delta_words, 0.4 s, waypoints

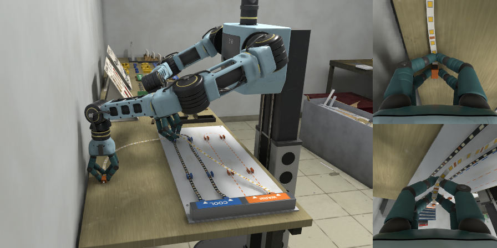R -44 460 1157, 36 87 -34, 69 0 73, 0, tips 18 -3 130, 19 6 131, -19 2 130, -19 -7 130. L -268 533 987, 0 100 0, 99 0 16, 0, tips 19 7 127, 19 -4 126, -19 -12 130, -19 13 130. Base. Camera 542, 0 33 94, 100 -1 0

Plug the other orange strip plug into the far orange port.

R right 10 up 13 away 24 tipnear 1 ccw 6 tipright 1t500528480i500458464m500461466r500538467 L right 20 up 52 near 22 ccw 1t500479487i500529476m500540470r500460470 B500500500
